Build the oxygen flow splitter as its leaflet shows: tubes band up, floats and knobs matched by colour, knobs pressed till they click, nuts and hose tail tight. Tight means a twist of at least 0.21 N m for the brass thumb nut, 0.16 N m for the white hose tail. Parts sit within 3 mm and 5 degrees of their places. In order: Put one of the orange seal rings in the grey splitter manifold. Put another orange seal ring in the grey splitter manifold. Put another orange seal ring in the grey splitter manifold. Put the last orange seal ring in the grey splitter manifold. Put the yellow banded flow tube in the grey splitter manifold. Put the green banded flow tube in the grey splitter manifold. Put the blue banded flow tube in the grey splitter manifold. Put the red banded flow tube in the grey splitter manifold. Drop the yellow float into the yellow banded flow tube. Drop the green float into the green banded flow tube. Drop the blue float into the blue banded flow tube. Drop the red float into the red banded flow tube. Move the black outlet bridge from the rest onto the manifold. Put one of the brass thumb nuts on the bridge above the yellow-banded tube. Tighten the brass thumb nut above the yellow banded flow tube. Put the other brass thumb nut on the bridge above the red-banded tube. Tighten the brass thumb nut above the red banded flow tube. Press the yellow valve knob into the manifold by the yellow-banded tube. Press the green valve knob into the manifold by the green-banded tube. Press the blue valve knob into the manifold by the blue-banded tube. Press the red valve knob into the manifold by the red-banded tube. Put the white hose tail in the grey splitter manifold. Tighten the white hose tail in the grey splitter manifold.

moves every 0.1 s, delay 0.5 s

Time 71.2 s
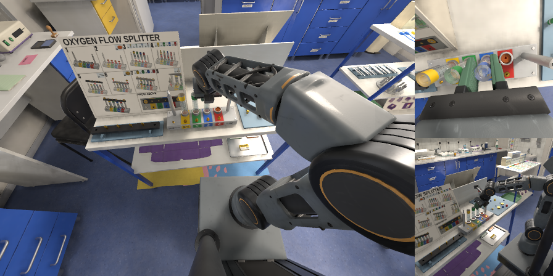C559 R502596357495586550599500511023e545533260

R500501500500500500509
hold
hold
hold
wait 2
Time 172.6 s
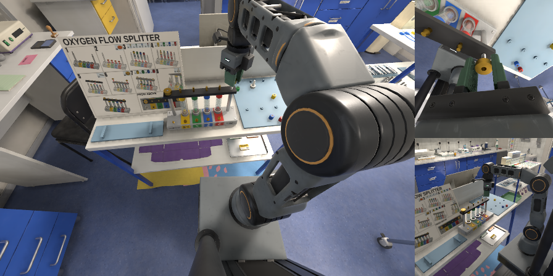C559 R525579358500600501569499572026e541534274

R501505500
R500504500
R500504500
hold
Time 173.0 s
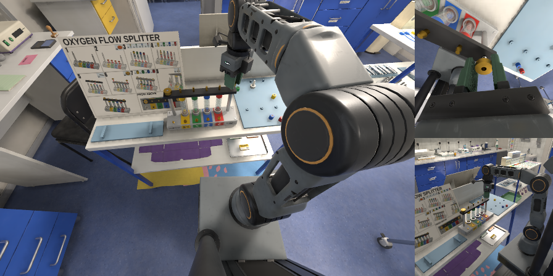C559 R525582358499600500569500572026e541534274

hold
R500501500500511500500
R500501500500524500500
R500501500500539500500
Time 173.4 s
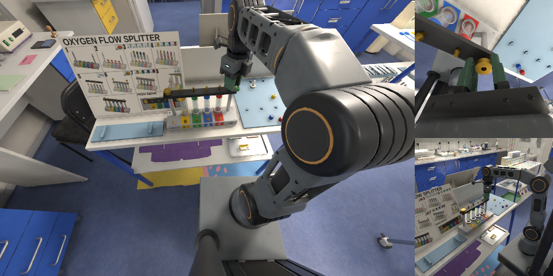C559 R525584358499600500569500572026e541534274

R500501500500552500500
R500501500500558500500
R500501500500559500500
R500501500500560500500
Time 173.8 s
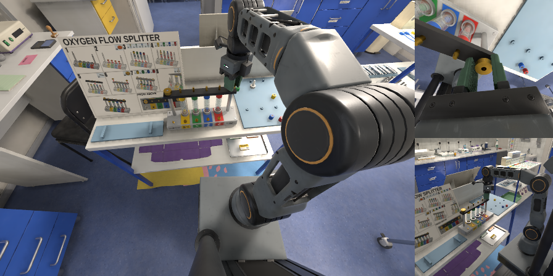C559 R525584358499600500580500560026e541534274

R500501500500560500500
R500501500500559500500
R500501500500559500500
R500501500500560500500
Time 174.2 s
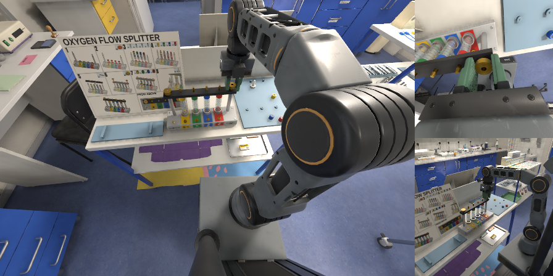C559 R525584358500600501599500485026e541534274

R500501500500560500500
R500501500500559500500
R500501500500559500500
R500501500500560500500
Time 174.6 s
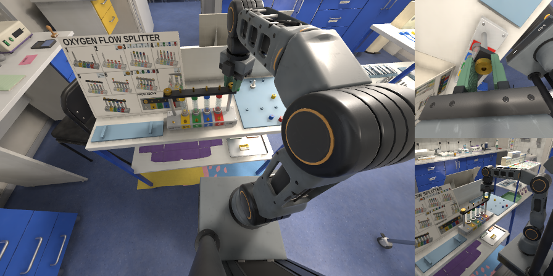C559 R525585358500600501553501415026e541534274

R500501500500558500500
R500501500500551500500
R500501500500541500510
R500501500500524500508
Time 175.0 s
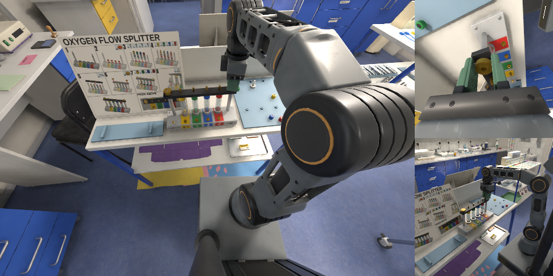C559 R525585358501600501481501402026e541534274

hold
hold
hold
hold
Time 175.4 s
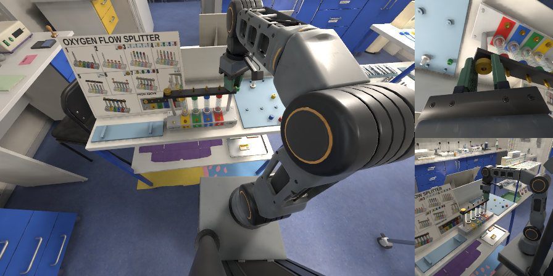C559 R525585358501600500417501444026e541534274

hold
hold
R500500500500489500500
R500499500500476501500
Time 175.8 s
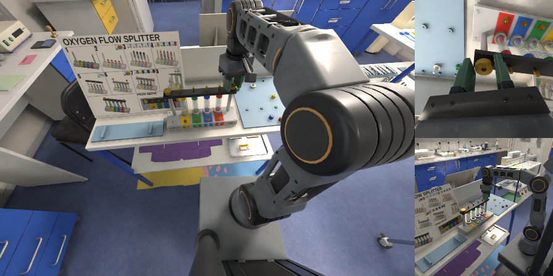C559 R525585357501600500410501456034e541534274

R500499500500460501500
R500500500500448500500
R499500500500441500500
R500500500500440500500
R500500500500440500500
R500500500500440500500
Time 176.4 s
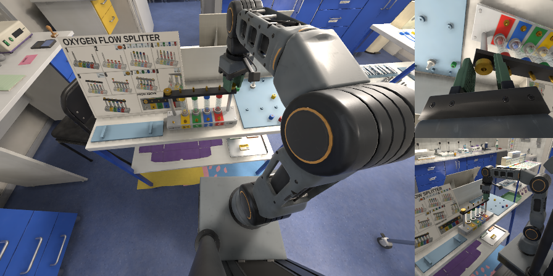C559 R525585357500600500419500442034e541534274

R500500500500440500500
R500500500500440500500
R500500500500440500500
R500500500500440500500
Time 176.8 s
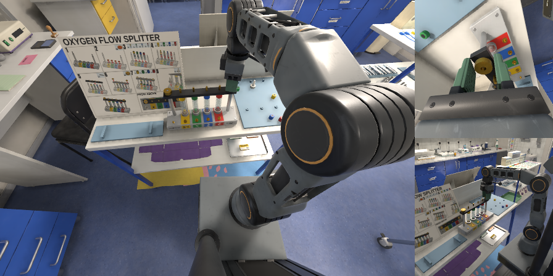C559 R525585357500600500497500400034e541534274

R500500500499440500500
R500500500499440500500
R500500501500440500500
R500500500500440500500
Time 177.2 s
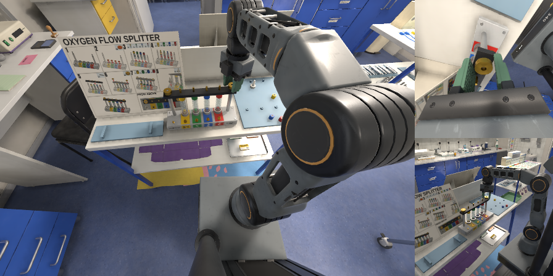C559 R525585357500600501568500426034e541534274

R500500500500440500500
R500500500500440500500
R501500500500440500500
R500500500500440500500
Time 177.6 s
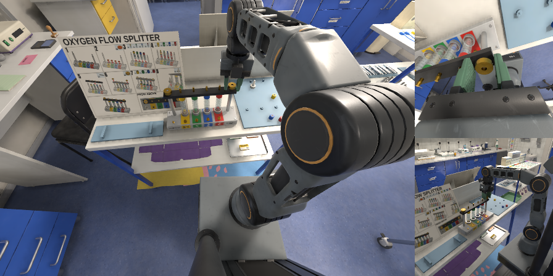C559 R525585357500600500599500516034e541534274

R500500500500440500500
R500500500500440500500
R500500500500440500500
R500500500500440500500
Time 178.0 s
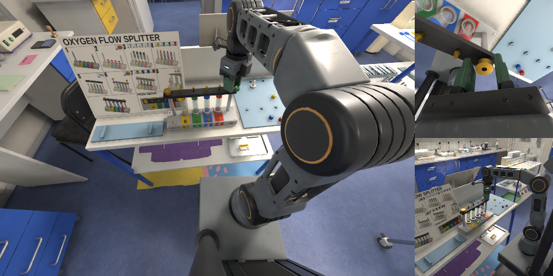C559 R525585358500600500560500580034e541534274

R500500500500440500500
R500500500500441500500
R500500500500449500500
R500500500500459500488
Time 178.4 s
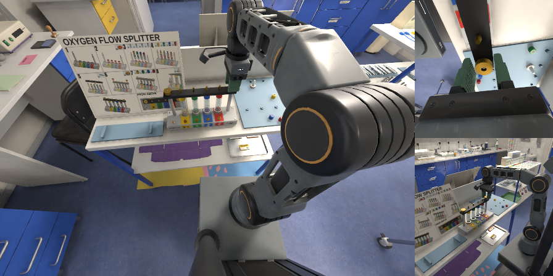C559 R525585358500600500466500594034e541534274

R500500500500476500500
hold
hold
R500500500500500500493
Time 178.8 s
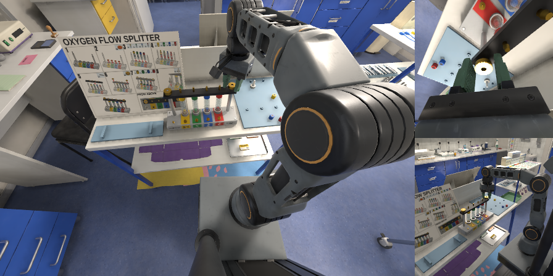C559 R525585358500600500406500535034e541534274

hold
R500500500500502500500
R500500500500512500500
R500500500500524500500
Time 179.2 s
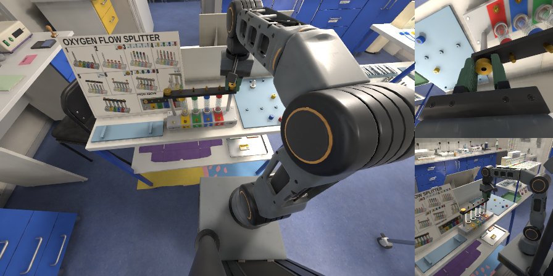C559 R525585358500600500400500507027e541534274

R500500500500539500500
R500500500500552500500
R500500500500559500500
R500500500500560500500
R500500500500560500500
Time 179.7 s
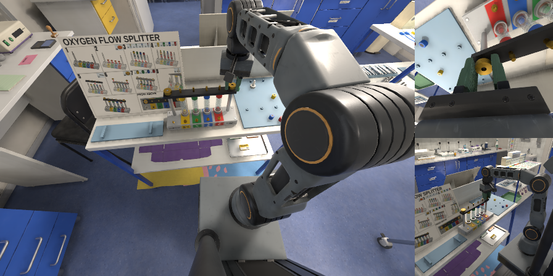C559 R525585358501600500402501518026e541534274

R500500500500560500500
R500500500500560500500
R500500500500560500500
R500500500500560500500
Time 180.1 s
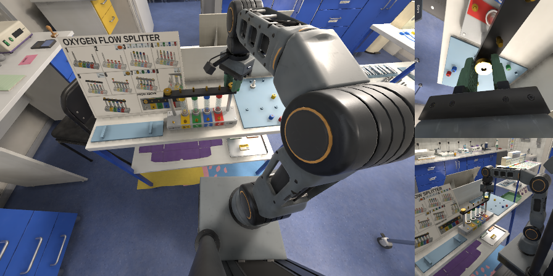C559 R525585358500600500450500587026e541534274

R500500500500560500500
R500500500500560499500
R500500500500560499500
R500500500500560500500
